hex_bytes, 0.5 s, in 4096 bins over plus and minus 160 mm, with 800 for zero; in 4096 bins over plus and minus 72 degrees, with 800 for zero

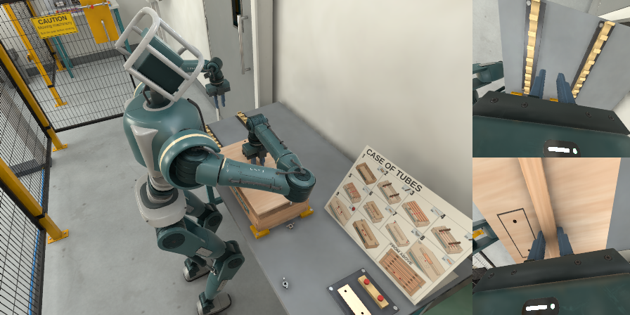R 24 803 858, -1 100 -1, 90 1 43, 24. L -143 752 1272, 0 100 1, 91 -1 42, 23. Base. Camera 941, -5 66 75, 100 8 0

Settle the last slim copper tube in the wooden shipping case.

7FF801845800800800E0E8048017FD800800800C9F800800800
